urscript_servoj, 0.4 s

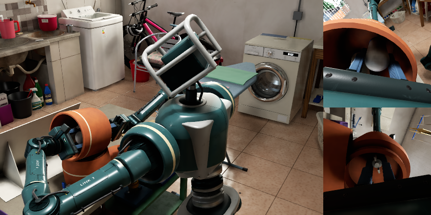R joints 87 39 -116 108 51 42 88, 396 46 221, -2 97 23, -45 -21 87, 22. L joints 56 72 -58 113 -28 55 -121, 395 147 245, -1 -97 -23, -70 17 -70, 48. Torso joints 415. Base. Camera -447 901 865, 50 -76 -41, -84 -55 0
servoj([1.5106, 0.6746, -2.0199, 1.8900, 0.8924, 0.7408, 1.5303]) # right
rq_move(205) # right
servoj([0.9823, 1.2561, -1.0062, 1.9779, -0.4968, 0.9537, -2.1137]) # left
rq_move(143) # left
set_torso([0.415])
set_base([0.000, 0.000, 0.0000])

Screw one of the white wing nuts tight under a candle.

servoj([1.5600, 0.6564, -2.0860, 1.8903, 0.9497, 0.7736, 1.8864]) # right
rq_move(228) # right
servoj([0.9044, 1.2408, -0.9058, 1.9794, -0.5351, 0.9667, -2.5420]) # left
rq_move(149) # left
